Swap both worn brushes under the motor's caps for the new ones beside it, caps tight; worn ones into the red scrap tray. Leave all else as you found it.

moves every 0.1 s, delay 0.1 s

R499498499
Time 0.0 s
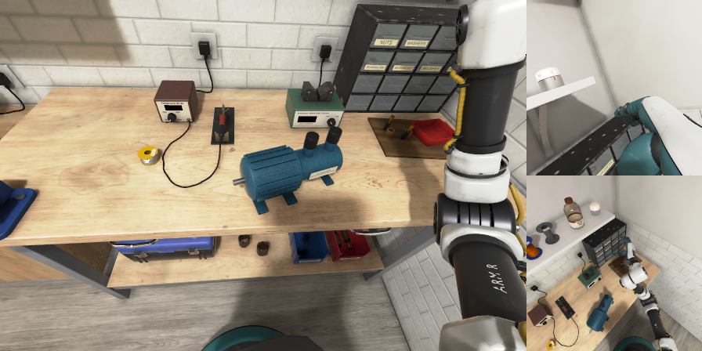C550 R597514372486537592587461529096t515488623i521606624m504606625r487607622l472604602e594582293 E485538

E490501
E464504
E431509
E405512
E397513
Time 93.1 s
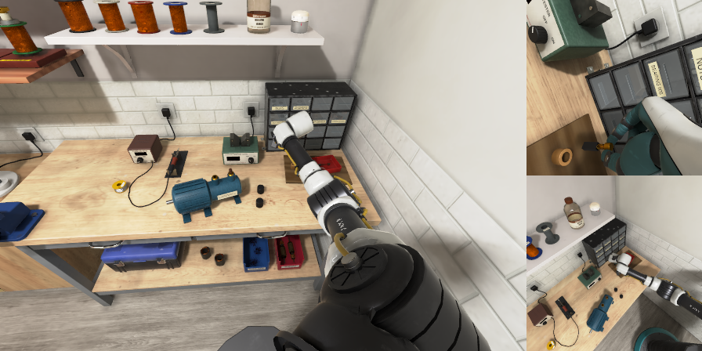C543 R536638439537591519455500589000t515535624i516556625m507544566r490542558l479541553e543601330 E454542

R498445497
R495442495501502500500
R485447488500503500500
R473457479500504500500
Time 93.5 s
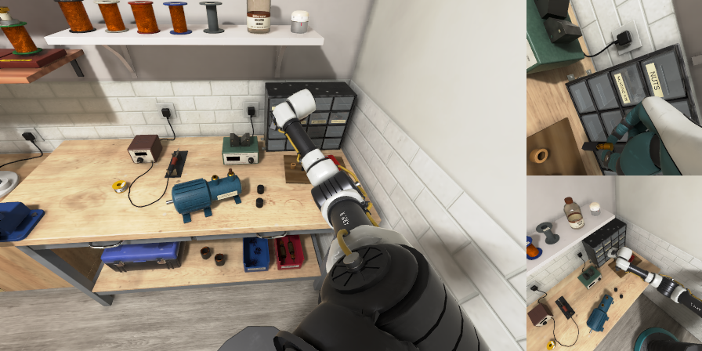C543 R535619438538591519457499590000t515535624i516556625m507544566r490542558l479541553e545597332 E454542

R462472471500503501500
R456484467501503501500t500506498i501493498
R453494465t500508498i501492498m500500499r499500499l500501500
R452498465500502500500t501509497i502491497m500501498l500501499
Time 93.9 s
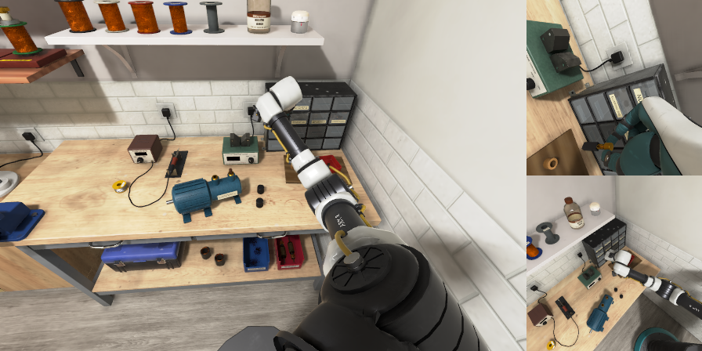C543 R521609428538591518461498592000t515535624i516556625m507544566r490542558l479541553e542599332 E454542

R452498465500502500500t501510497i502489496r500501498
R452498465500503500500t501511496i502488495m500501498
R452498465500503500500t501512496l500500499
R452498465500503500500
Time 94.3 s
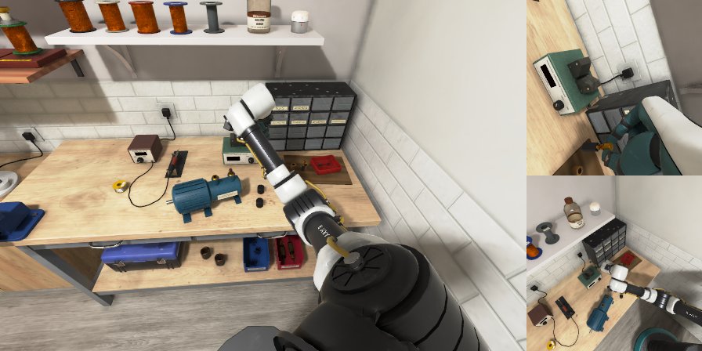C543 R503609415538591518464497593000t515535624i516556625m507545563r490543557l478542552e529607328 E454542

R452499464500502500500
R453498464500502500500t501510497i502490497
R453498465500502500500t501512496i502489496
R452498465500503500500t501510497
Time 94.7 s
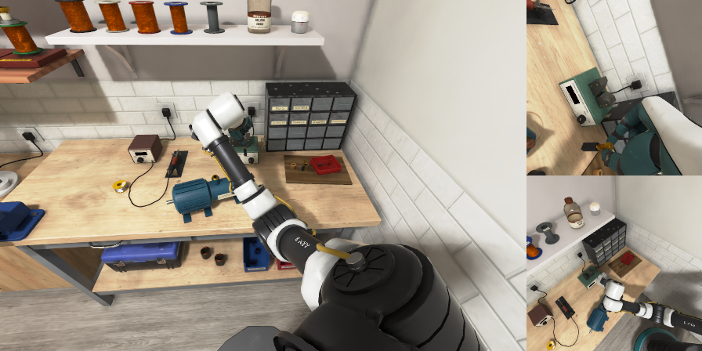C543 R485609403539591517467497594000t515536624i516556625m507545563r490543556l478541551e512613320 E454542

R453499466t501506498i501493498
R456500467501502500500t500504499i500495499m500499501l501500501
R464505472501502500500t501505498i501495498r500499501
R473510479t501504499m500499502
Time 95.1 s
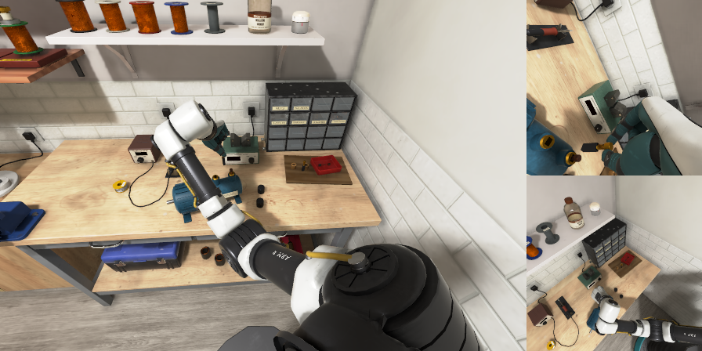C543 R468610390539591516469496595000t515535624i516557626m507545564r490543556l478541551e494614310 E454542

R484515487500502500500i501495498r500499501l500499501
R493516494t500505499r500500501
R498513498m500500501l500500501
hold
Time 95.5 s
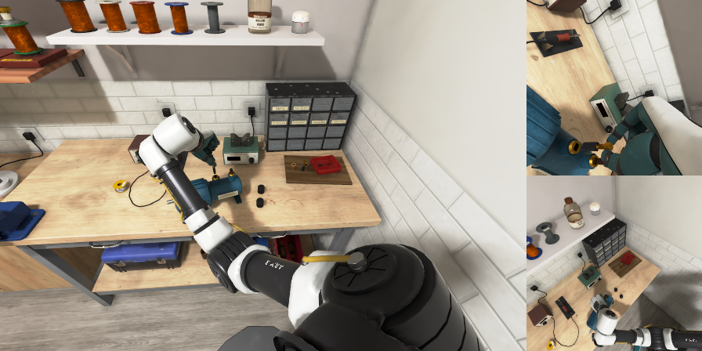C543 R463616386540591515471496596000t516535624i516556625m507544565r490542558l478541553e489616303 E454542

hold
R500498498
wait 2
R501500499499500501500
R502502499498500501500
R502503499
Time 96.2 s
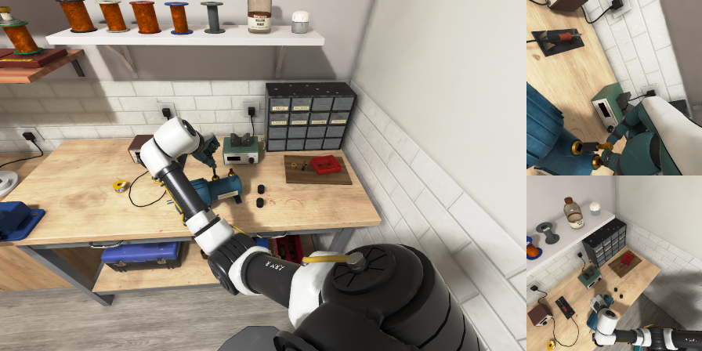C543 R462617386539591515471496596000t515535624i516556625m507544566r490542558l478541553e489616303 E454542

R500503498
R500502498
R500502498
R500503499
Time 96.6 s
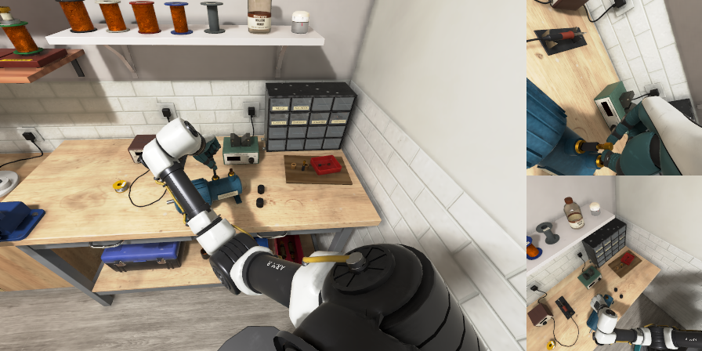C543 R463619386539591514471498596000t515535624i516556625m507544566r490542558l478541553e490617303 E454542

R500503499
R500504499
R500504498
R500505498
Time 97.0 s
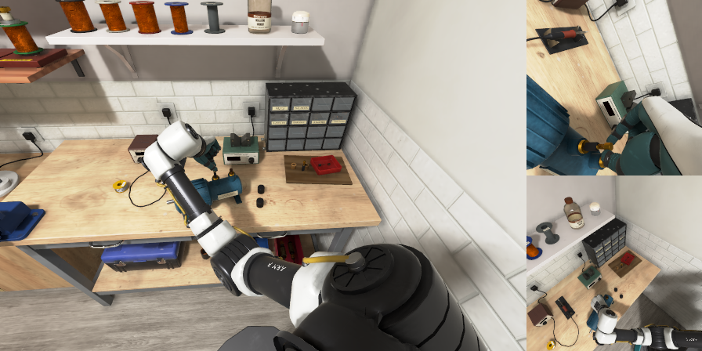C543 R463621386539591514471498596000t515535624i516556625m507544566r490542558l478541553e490618302 E454542

R500504498
R500505499
R500505499
R500505499
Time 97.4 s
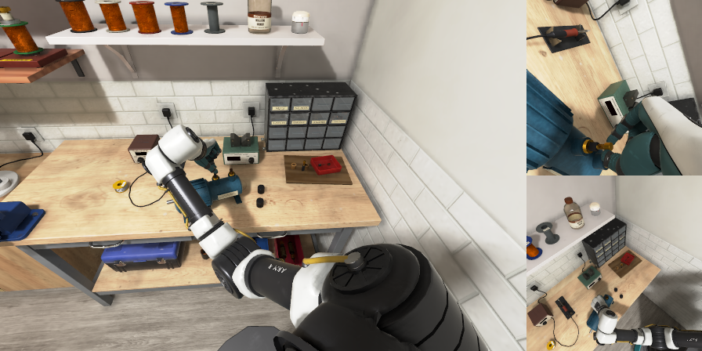C543 R463623386539591514471498596000t515535624i516556625m507544566r490542558l478541553e491619301 E454542

R500504498
R500504498
R500505498
R500505499
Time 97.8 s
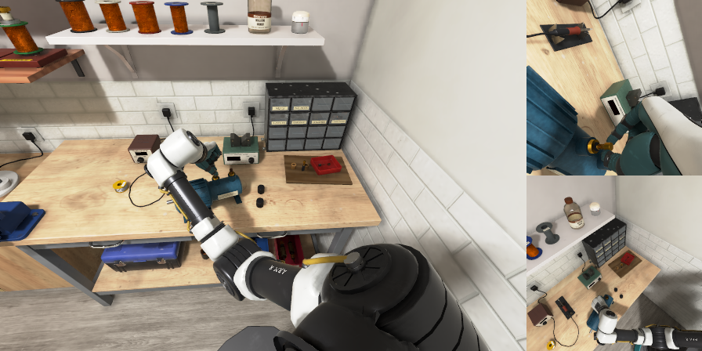C543 R463626386539591514471498596000t515535624i516556625m507544566r490542558l478541553e492619301 E454542

R500505499
R500503499
hold
hold
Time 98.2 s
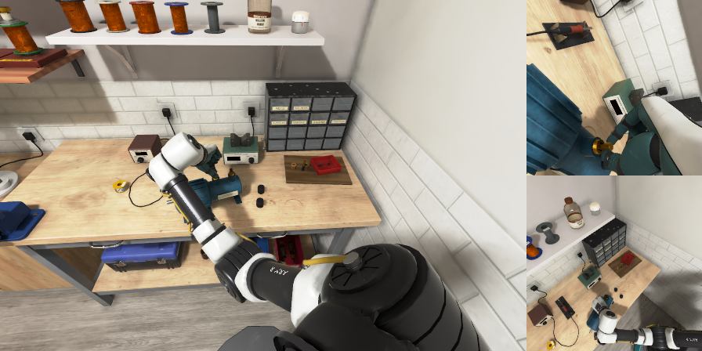C543 R463628386539591514471498596000t515535624i516556625m507544566r490542558l478541553e493620300 E454542

hold
Rt500504499i500496499
Rt500501500i500499500
Rt500499500i500501500
Rt500497500i500503500
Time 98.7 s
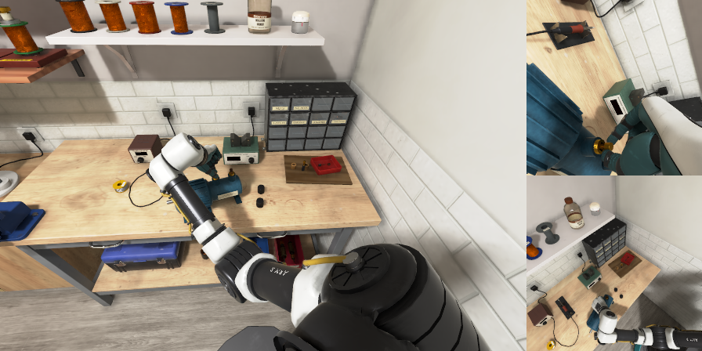C543 R463628386539591514471498596001t515535624i516557626m507544566r490542558l478541553e493620300 E454542

Rt500495500i500505500
Rt500492500i499509500m500500502r500500502l500500502
Rt500495500i499507500m500501504
Rr500497504l501498503
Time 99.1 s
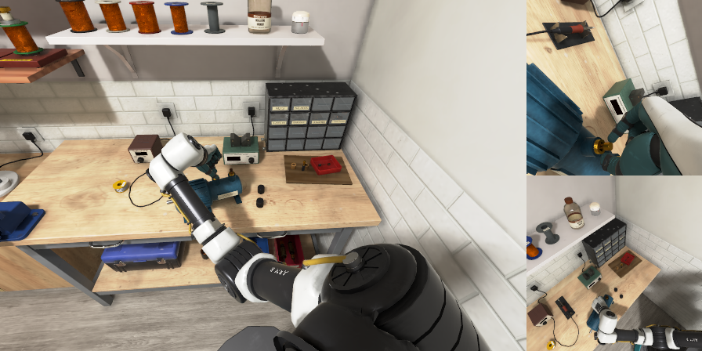C543 R463628386539591514471498596009t515529624i516563626m507544566r490542559l478541553e493620300 E454542

Rm499500502r500498504l501498503
Rm499500502r500499505l500499504
R501497498m500500502l500500502
R502491499m500500502l500500502
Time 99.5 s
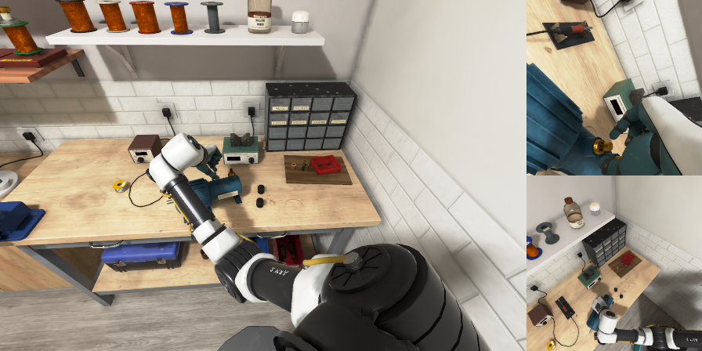C543 R463628386539591514471498596014t515527624i515567626m506545570r490540564l479539558e493620300 E454542

R505485501500500499500m500500502
R515483505
R524486508499501499500
R528491509m500499501
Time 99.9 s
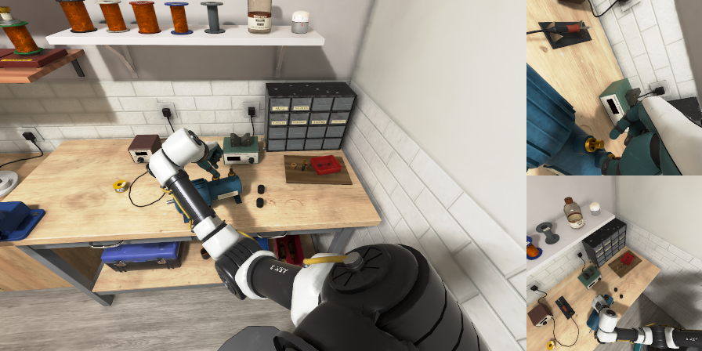C543 R465624387539591514471498596014t515527624i515567626m506545572r490540566l478539560e493619302 E454542

R525494508499501499500
R518498505499501499500m500499501
R510501503m500500501
R504502500
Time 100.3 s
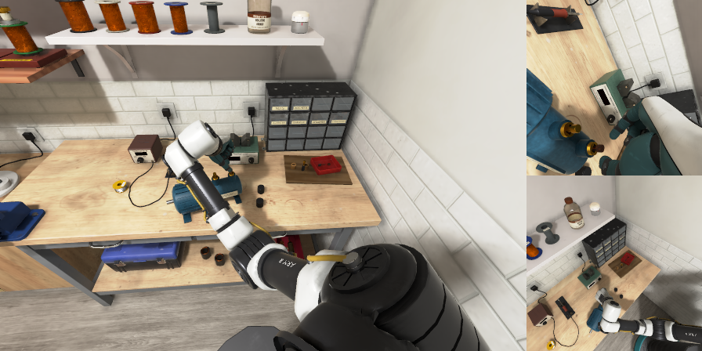C543 R474623391540591512473500596014t515527624i515567626m506543574r490540566l478539560e500620307 E454542

hold
hold
hold
R500506500
R500512500
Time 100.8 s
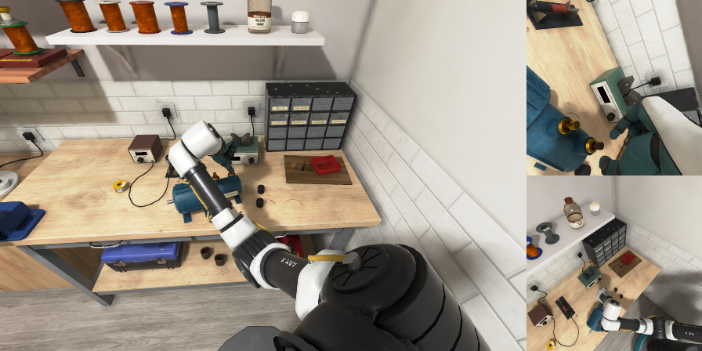C543 R475624391541591511473500596014t515527624i515567626m506544574r490540566l478539560e501620307 E454542

R500512499
hold
hold
hold
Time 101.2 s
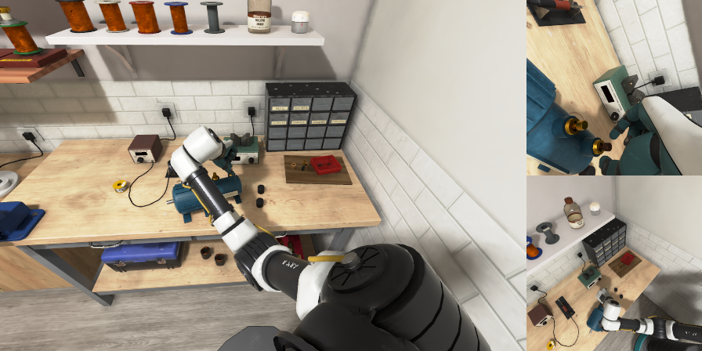C543 R475628391541591511473500596014t515527624i515567626m506544574r490540566l478539560e502621306 E454542

R500499499t500505500i500494500
R500500499
Ri501494500
Rt500504500i501494500
R500499498t500504500i501494500
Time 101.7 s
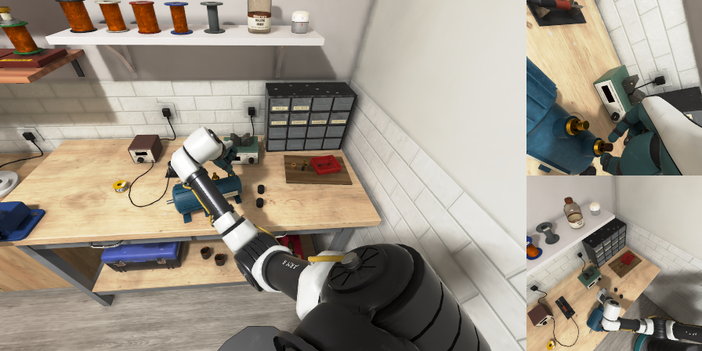C543 R475628391541591511473500596006t515531624i516561626m506544574r490540566l478539560e502621306 E454542

Rt500504500i501494500
Rt499500500i500496500
Rt500504499i500494498m500500499l500500499
Rt501510497i501490496m500500497r500500497l501500497
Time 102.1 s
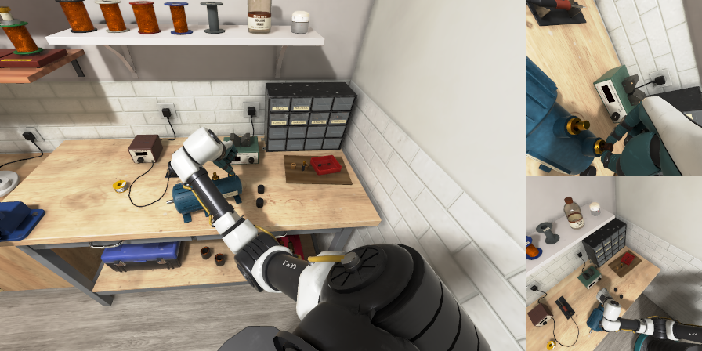C543 R475628391541591512473500596002t515533625i516557627m506544574r490540566l478539560e502621306 E454542

Rt502513495i503487494
Ri502488495m500500497r500500497l501501497
R500497498t501513496i502486495m500500497r500500497l501500497
R500493498m500500497l500500498
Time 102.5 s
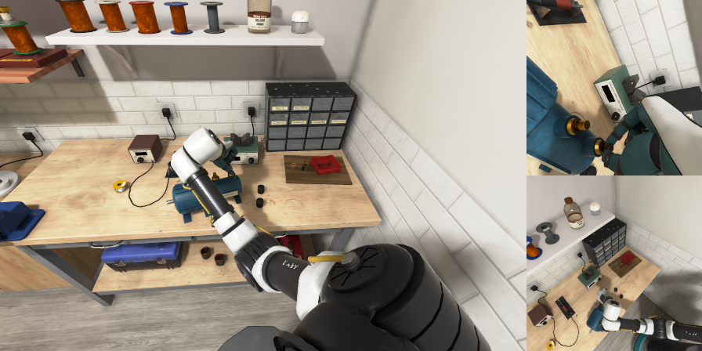C543 R475628391541591511473500596000t515535624i517555625m506544571r490540563l479539556e502621306 E454542

R500488498m500500497r500500497l500500498
R500482499
R500478499m500500497r500500497l500501498
R500476499
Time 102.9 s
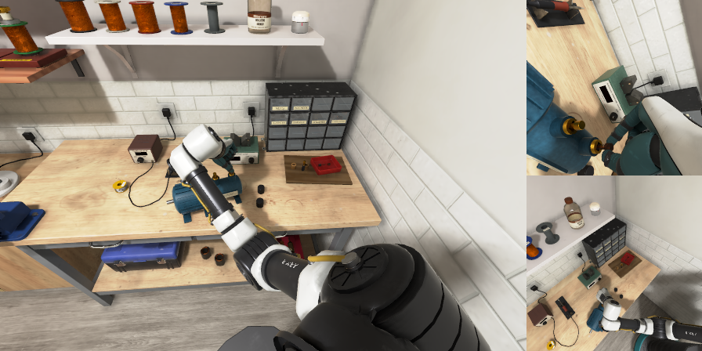C543 R475625391541591511473500596000t515535624i516555626m506544567r491540559l479540554e501621307 E454542

R500478498t501511497i502488496m500500497r499501498l500501498
R500485498t501507498i501492497l500501499
Rt501506499i501494498m500501499r499502500
R500497499m500500501l500500501
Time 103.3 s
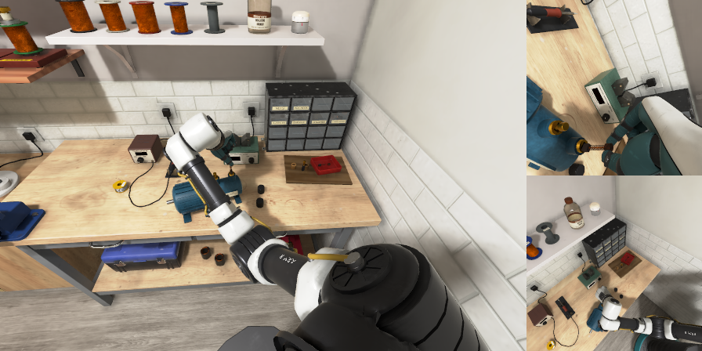C543 R475618391541591512473500596000t515534624i516555626m506544564r490541557l478541552e499618309 E454542

Rr500501501
Rt501507498
R503496501
R509491505
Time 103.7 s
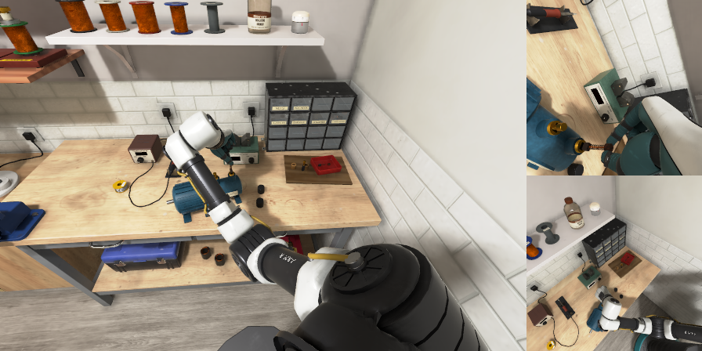C543 R475618391541591511473500596001t515534625i516555626m507544565r490542558l478541552e499618309 E454542

R520491513499499501500
R532496521498498502500
R543503527498498502500
R549507529498499503500
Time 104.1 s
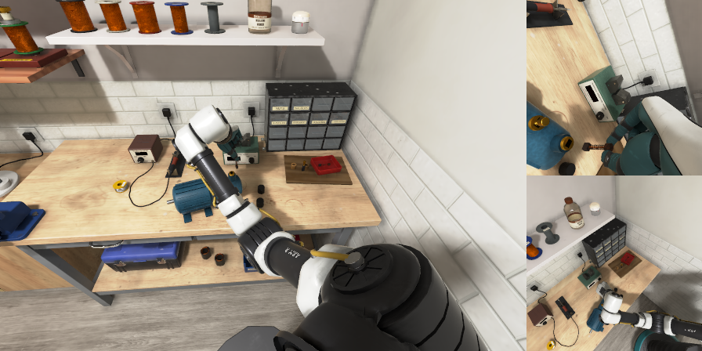C543 R482616396540591511472501596001t515534624i516556626m507544565r490542558l478541552e506616315 E454542

R550509527498499503500
R551509525498500504500i501493498m500500501l501500501
R551510523498500504500
R553510522498501504500t501507498i501492497m500501500
